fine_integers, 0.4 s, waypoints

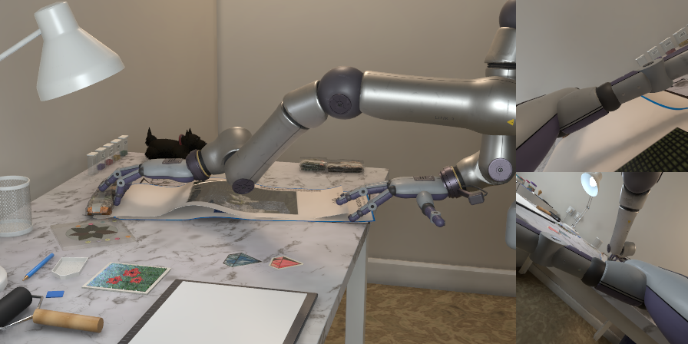R 334 275 716, 35 32 -88, 66 58 47, 106, tips 134 1 35, 29 123 134, 5 158 122, -21 151 116. L 767 545 730, 39 25 -89, -68 -57 -46, 106, tips 134 -1 35, 28 -108 138, 5 -145 130, -16 -103 134. Camera -645 1591 1284, 69 -68 -26, -70 -71 0
33363,27539,71631,11845,26180,6654,10560,13406,99,3484,2931,12346,13380,550,15813,12229,-2116,15068,11620,76716,54499,72986,-24502,11610,-3542,10560,13436,-147,3504,2773,-10815,13832,550,-14507,12987,-1643,-10261,13351

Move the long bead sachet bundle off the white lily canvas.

33189,27384,70980,11780,26377,6217,10560,13406,96,3477,2817,11516,13735,550,15796,12243,-2094,15054,11633,76398,54238,73616,-24696,11710,-3413,10539,13367,-62,3495,2751,-10777,13826,550,-14263,13155,-1631,-10228,13364
